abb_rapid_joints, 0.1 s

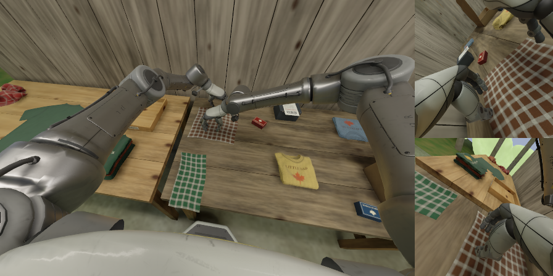R joints 89 34 -100 96 100 -26 -14, 615 62 62, 0 0 -100, 8 100 0, 43, tips 14 21 134, 25 80 136, 7 80 136, -11 81 131. L joints 84 23 -128 32 8 53 68, 801 48 62, 19 -5 -98, 7 100 -4, 43, tips 14 -21 134, 25 -81 135, 7 -81 135, -11 -81 132. Torso joints 711. Base. Head 9 52. Camera 132 12 603, 61 9 -79, 15 -99 0
T_ROB_R: MoveAbsJ [88.6,33.7,-100.2,95.9,100.3,-26.0,-14.1], vmax, fine, tool0;
T_ROB_R: g_MoveTo 43.2;
T_ROB_R: Set_thumb [13.7,21.0,134.1];
T_ROB_R: Set_index [24.9,80.3,135.5];
T_ROB_R: Set_middle [6.6,80.5,135.5];
T_ROB_R: Set_ring [-11.5,81.0,131.4];
T_ROB_L: MoveAbsJ [84.3,22.7,-128.3,32.3,8.5,53.0,67.8], vmax, fine, tool0;
T_ROB_L: g_MoveTo 43.3;
T_ROB_L: Set_thumb [13.8,-21.3,134.0];
T_ROB_L: Set_index [24.9,-80.9,135.2];
T_ROB_L: Set_middle [6.7,-80.6,135.5];
T_ROB_L: Set_ring [-11.5,-81.1,131.5];
Set_torso [711.5];
Set_base [0.0,0.0,0.0];
Set_head [8.6,51.6];

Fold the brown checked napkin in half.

T_ROB_R: MoveAbsJ [89.0,33.8,-100.2,96.1,100.7,-26.1,-14.1], vmax, fine, tool0;
T_ROB_R: g_MoveTo 42.9;
T_ROB_R: Set_thumb [14.0,21.3,134.2];
T_ROB_R: Set_index [24.9,79.8,135.5];
T_ROB_R: Set_ring [-11.4,81.1,131.4];
T_ROB_L: MoveAbsJ [84.4,22.9,-127.5,32.2,7.5,53.3,68.3], vmax, fine, tool0;
T_ROB_L: Set_thumb [14.1,-21.6,134.1];
T_ROB_L: Set_middle [6.7,-80.4,135.4];
T_ROB_L: Set_ring [-11.4,-80.3,131.5];
Set_torso [700.5];
